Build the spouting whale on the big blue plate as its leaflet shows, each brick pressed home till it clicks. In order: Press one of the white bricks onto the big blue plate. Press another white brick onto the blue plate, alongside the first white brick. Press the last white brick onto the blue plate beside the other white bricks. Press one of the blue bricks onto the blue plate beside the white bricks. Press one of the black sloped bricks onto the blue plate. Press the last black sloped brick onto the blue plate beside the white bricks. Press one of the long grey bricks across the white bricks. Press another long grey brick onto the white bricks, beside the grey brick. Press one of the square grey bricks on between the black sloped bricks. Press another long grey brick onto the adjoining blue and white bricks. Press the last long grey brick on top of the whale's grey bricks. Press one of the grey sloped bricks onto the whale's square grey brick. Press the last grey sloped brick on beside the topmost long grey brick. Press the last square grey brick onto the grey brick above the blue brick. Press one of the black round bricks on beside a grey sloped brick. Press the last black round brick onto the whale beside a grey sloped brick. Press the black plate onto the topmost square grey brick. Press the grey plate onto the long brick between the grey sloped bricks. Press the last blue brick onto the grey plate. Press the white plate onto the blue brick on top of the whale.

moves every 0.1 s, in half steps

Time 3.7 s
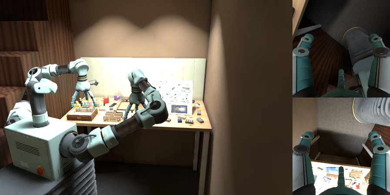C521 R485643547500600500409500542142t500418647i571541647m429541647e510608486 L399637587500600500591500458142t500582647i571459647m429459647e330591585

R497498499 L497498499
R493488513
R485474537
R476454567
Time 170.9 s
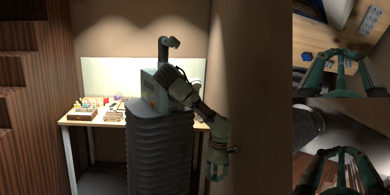C521 R570666443500600500478500402000t500494646i505506647m492505647e517561456 L595693678500600500578500563000t500506646i506495647m493495646e534629712

hold
hold
hold
hold
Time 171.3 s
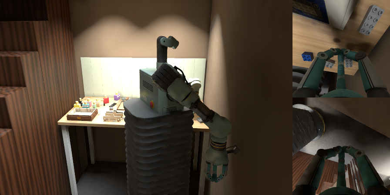C521 R570666443500600500478500402000t500494646i505506647m492505647e518561455 L595693677500600500578500563000t500506646i506495647m493495646e534629712

hold
hold
hold
L498482501i496502498
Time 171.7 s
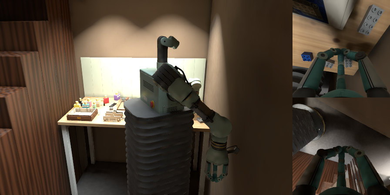C521 R570666443500600500478500402000t500494646i505506647m492505647e518561455 L595693677500600500578500563000t500506646i506495647m493495646e534629712

L503466505500502500500t500505500i503498500m499498500
L515458519500508500500t500519501i515491501m487491501
L528464537500520500500t500527500i523487500m480487500
L544476554500538500500t500522500m482489500
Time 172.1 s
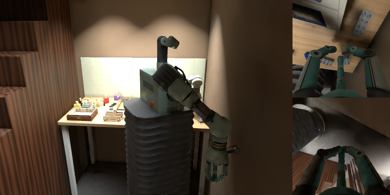C521 R570666443500600500478500402000t500494646i505506647m492505647e518561455 L598688681500600500581500558037t500528647i522485647m479486647e535626712

R498498501 L553488563500556500500m489494500
L552496565500562500500t500503500i505498500m495498500
L549500560499560498500m498500500
L540504551499548498500i500501500
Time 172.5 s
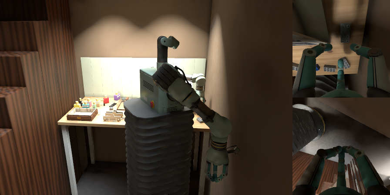C521 R570666443500600500478500402000t500494646i505506647m492505647e518561455 L607687691499600500596501529052t500534646i529482647m472482647e539622711

L530512541501534497500t500499500
L517518525502520499500m500501500
L508522512
L502518504t500499500i499501500
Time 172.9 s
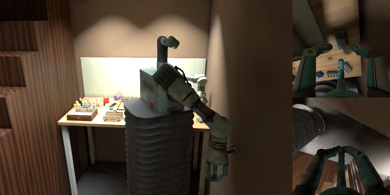C521 R570666443500600500478500402000t500494646i505506647m492505647e518561455 L610690695500600500599500517051t500534646i529482647m472483647e542622710

L498510501
hold
hold
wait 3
L495508496
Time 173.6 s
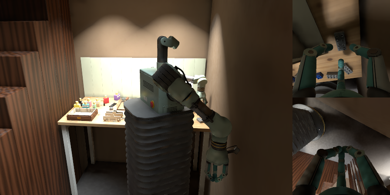C521 R570666443500600500478500402000t500494646i505506647m492505647e518561455 L610691695500600500599500517050t500533646i528483647m472483647e542622710

L494518492499498498500
L494532488
L494540489
L496542493
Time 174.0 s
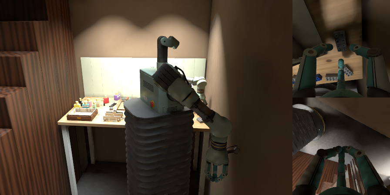C521 R570666443500600500478500402000t500494646i505506647m492505647e518561455 L610696694500600500598500518050t500533646i528483647m472483647e542625709

L495540496
L497530499
L497522499
L498512501
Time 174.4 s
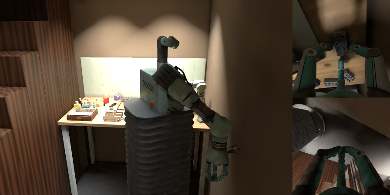C521 R570666443500600500478500402000t500494646i505506647m492505647e518561455 L609702693500600500598500518050t500533646i528483647m472483647e542629708

hold
L497502499
hold
hold
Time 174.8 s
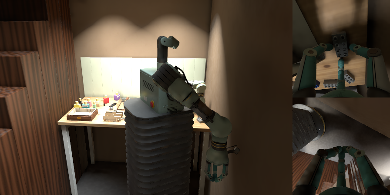C521 R570666443500600500478500402000t500494646i505506647m492505647e518561455 L609703693500600500598500518050t500533646i528483647m472483647e542629708

hold
hold
Lt500492500i492505500m507505500
Lt500488500i490507500m510507500
Lt500497500i498502499m502502499
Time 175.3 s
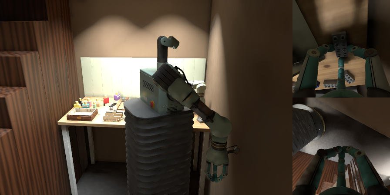C521 R570666443500600500478500402000t500494646i505506647m492505647e518561455 L609703693500600500598500518037t500526647i523487647m477487647e542629708

Lt500497499i494504498m505503498
Lt500496498i493504497m505502498
Lt500495498m506503498
L498494501t500494498i495505498
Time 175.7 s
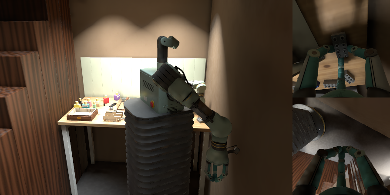C521 R570666443500600500478500402000t500494646i505506647m492505647e518561455 L609703693500600500598500518031t500526646i520486646m482490645e542629708

L498490501
L498482501t500496499i497505498m501501500
L498476501t500497499m500500501
L498470501i498505499
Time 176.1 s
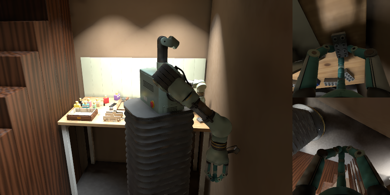C521 R570666443500600500478500402000t500494646i505506647m492505647e518561455 L609700693500600500598500518031t500526646i521487646m482489646e542628709

L498468501m500501500
L497472499
Ri496497497 L497482499
hold
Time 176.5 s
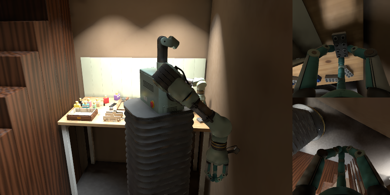C521 R570666443500600500478500402000t500494646i505506647m492505647e518561455 L609697693500600500598500518032t500526646i522487647m482490645e542626709

hold
Lt500496499i496505498m501500499
hold
L497492499
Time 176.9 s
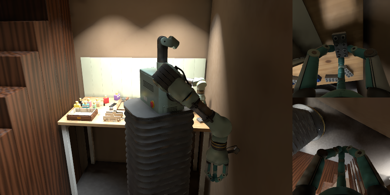C521 R570666443500600500478500402000t500494646i506506647m492505647e518561455 L609696693500600500598500518031t500525646i522487647m482490645e542626709

L494468492i495505498
L488438477
L474414441m501501500
L460406406
